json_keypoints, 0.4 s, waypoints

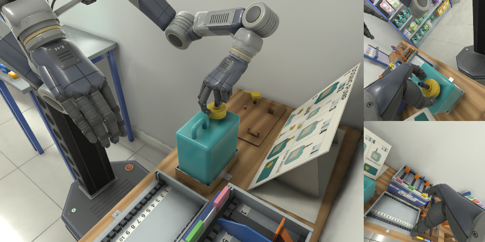R 518 -152 397, 0 0 -100, 100 0 0, 96, tips 15 -12 123, 21 106 124, 4 106 125, -13 107 122, -28 104 102. L 533 179 236, 1 0 -100, 26 97 0, 57, tips 20 -10 124, 23 -82 126, 6 -82 125, -10 -42 57, -22 -41 52. Base. Camera 878 -307 694, -53 53 -66, 74 67 -5
{"right": {"points": [517.8, -152.0, 517.1, 459.6, -152.2, 397.2, 575.6, -152.3, 396.9], "thumb": [15.0, -12.0, 123.1], "index": [21.1, 105.6, 124.2], "middle": [4.0, 106.3, 125.3], "ring": [-12.5, 106.7, 121.6], "little": [-28.1, 104.4, 102.2]}, "left": {"points": [531.4, 178.9, 355.7, 542.4, 216.2, 235.8, 522.6, 141.7, 235.6], "thumb": [19.9, -10.1, 124.4], "index": [23.0, -82.4, 125.7], "middle": [5.9, -82.1, 125.3], "ring": [-10.4, -41.8, 57.2], "little": [-22.1, -41.2, 51.8]}, "base": [0.0, 0.0, 0.000]}

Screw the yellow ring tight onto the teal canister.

{"right": {"points": [517.3, -151.9, 517.2, 459.2, -152.1, 397.3, 575.2, -152.1, 397.2], "thumb": [14.9, -12.0, 123.1]}, "left": {"points": [531.1, 182.4, 396.2, 531.3, 222.4, 276.3, 533.0, 142.9, 276.1], "thumb": [15.9, -9.7, 124.4], "index": [24.0, -83.0, 125.7], "middle": [5.9, -83.5, 125.3], "ring": [-10.4, -40.2, 62.2], "little": [-20.9, -38.4, 56.7]}, "base": [0.0, -0.4, 0.000]}
